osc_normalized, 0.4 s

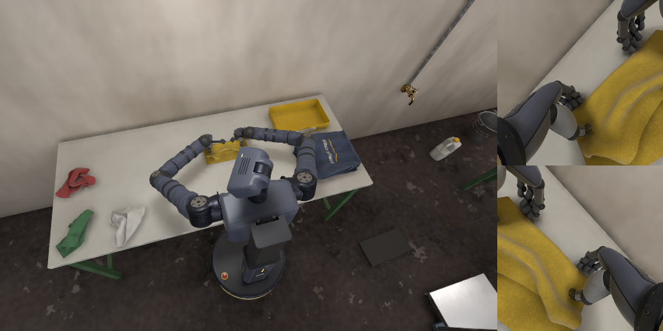R 601 -80 819, -2 0 -100, 98 21 -2, 45, tips 15 17 125, 21 77 126, 4 77 126, -12 78 122, -27 80 109. L 603 105 817, -3 1 -100, -98 21 3, 46, tips 15 -16 124, 21 -77 125, 4 -77 125, -13 -78 122, -28 -80 110. Base. Camera -318 183 2170, 47 -18 -87, -27 -96 5

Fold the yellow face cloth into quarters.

[-0.003, -0.001, -0.008, 0.000, 0.000, 0.000, 0.50, 0.009, 0.100, -0.018, 0.000, -0.066, -0.007, 0.000, -0.036, -0.006, 0.000, -0.049, 0.000, -0.001, -0.055, 0.000, -0.001, 0.004, -0.001, 0.000, 0.000, 0.000, 0.44, 0.007, -0.097, -0.016, -0.004, 0.062, -0.006, 0.000, 0.037, -0.007, 0.000, 0.043, 0.000, 0.000, 0.043, 0.000, 0.000, 0.000, 0.000]
